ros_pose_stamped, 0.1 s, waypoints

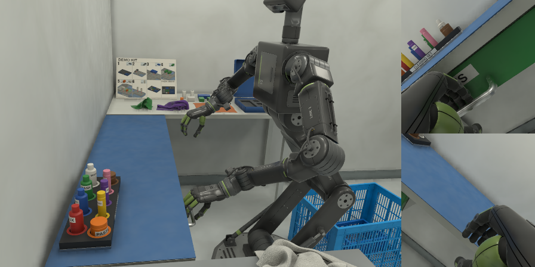R 360 -149 858, 26 3 -96, 95 13 27, 31, tips 15 24 124, 21 70 126, 4 70 125, -13 70 121, -28 73 109. L 413 252 706, 42 0 -91, -91 0 -42, 31, tips 15 -23 125, 21 -70 125, 5 -68 124, -12 -71 121, -27 -72 109. Base. Camera 576 1206 1321, -18 -93 -32, -98 17 5
right_pose: {position: {x: 0.3601, y: -0.1495, z: 0.8578}, orientation: {x: 0.651, y: 0.747, z: 0.101, w: 0.089}}
right_gripper: {position: 0.0313}
right_thumb: {thumb_x: 0.0148, thumb_y: 0.0237, thumb_z: 0.1244}
right_index: {index_x: 0.0211, index_y: 0.0702, index_z: 0.1257}
right_middle: {middle_x: 0.0036, middle_y: 0.0699, middle_z: 0.1253}
right_ring: {ring_x: -0.0126, ring_y: 0.0703, ring_z: 0.1214}
right_little: {little_x: -0.0280, little_y: 0.0728, little_z: 0.1091}
left_pose: {position: {x: 0.4126, y: 0.2518, z: 0.7056}, orientation: {x: -0.689, y: 0.692, z: -0.152, w: 0.151}}
left_gripper: {position: 0.0307}
left_thumb: {thumb_x: 0.0152, thumb_y: -0.0232, thumb_z: 0.1245}
left_index: {index_x: 0.0211, index_y: -0.0696, index_z: 0.1254}
left_middle: {middle_x: 0.0046, middle_y: -0.0682, middle_z: 0.1238}
left_ring: {ring_x: -0.0123, ring_y: -0.0714, ring_z: 0.1214}
left_little: {little_x: -0.0274, little_y: -0.0722, little_z: 0.1094}
base: {forward: 0.0000, left: 0.0000, turn_left: 0.000}

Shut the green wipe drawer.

right_pose: {position: {x: 0.3604, y: -0.1497, z: 0.8577}, orientation: {x: 0.648, y: 0.750, z: 0.101, w: 0.087}}
right_gripper: {position: 0.0315}
right_thumb: {thumb_x: 0.0149, thumb_y: 0.0235, thumb_z: 0.1244}
right_middle: {middle_x: 0.0036, middle_y: 0.0700, middle_z: 0.1253}
right_ring: {ring_x: -0.0126, ring_y: 0.0704, ring_z: 0.1214}
right_little: {little_x: -0.0280, little_y: 0.0730, little_z: 0.1091}
left_pose: {position: {x: 0.4173, y: 0.2517, z: 0.7111}, orientation: {x: -0.688, y: 0.694, z: -0.150, w: 0.151}}
left_gripper: {position: 0.0367}
left_thumb: {thumb_x: 0.0150, thumb_y: -0.0238, thumb_z: 0.1245}
left_index: {index_x: 0.0205, index_y: -0.0696, index_z: 0.1253}
left_middle: {middle_x: 0.0046, middle_y: -0.0842, middle_z: 0.1248}
left_ring: {ring_x: -0.0124, ring_y: -0.0702, ring_z: 0.1214}
left_little: {little_x: -0.0273, little_y: -0.0727, little_z: 0.1096}
base: {forward: 0.0000, left: -0.0004, turn_left: 0.000}
